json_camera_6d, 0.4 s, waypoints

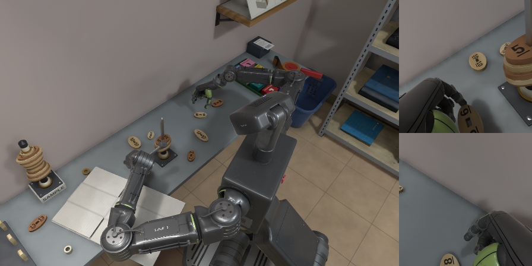R 2 -149 1543, -22 86 46, -88 -38 28, 35, tips 15 12 124, 15 82 125, 6 43 75, -10 40 66, -22 39 60. L -245 143 1294, 8 56 82, 69 56 -45, 39, tips 15 -9 124, 15 -83 125, 6 -44 66, -10 -40 59, -21 -40 53. Base. Camera 1123, 6 -67 -74
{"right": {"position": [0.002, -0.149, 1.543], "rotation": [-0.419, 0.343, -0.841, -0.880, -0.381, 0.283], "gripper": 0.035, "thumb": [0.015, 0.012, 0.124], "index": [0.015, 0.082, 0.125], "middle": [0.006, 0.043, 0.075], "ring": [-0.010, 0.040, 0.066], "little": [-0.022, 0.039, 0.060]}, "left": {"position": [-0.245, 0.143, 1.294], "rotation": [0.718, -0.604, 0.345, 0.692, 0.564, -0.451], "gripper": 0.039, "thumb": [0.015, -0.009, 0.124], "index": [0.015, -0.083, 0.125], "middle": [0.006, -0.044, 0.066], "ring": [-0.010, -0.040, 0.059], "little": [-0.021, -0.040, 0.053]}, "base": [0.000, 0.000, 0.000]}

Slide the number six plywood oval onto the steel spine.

{"right": {"position": [0.003, -0.149, 1.543], "rotation": [-0.419, 0.343, -0.841, -0.880, -0.381, 0.283], "gripper": 0.036, "thumb": [0.015, 0.012, 0.124], "index": [0.015, 0.082, 0.125], "middle": [0.006, 0.044, 0.075], "ring": [-0.010, 0.040, 0.066], "little": [-0.021, 0.039, 0.060]}, "left": {"position": [-0.229, 0.050, 1.256], "rotation": [0.939, -0.325, 0.115, 0.323, 0.715, -0.620], "gripper": 0.024, "thumb": [0.016, -0.021, 0.124], "index": [0.016, -0.071, 0.124], "middle": [0.006, -0.044, 0.063], "ring": [-0.010, -0.041, 0.058], "little": [-0.021, -0.041, 0.051]}, "base": [0.000, 0.000, 0.000]}
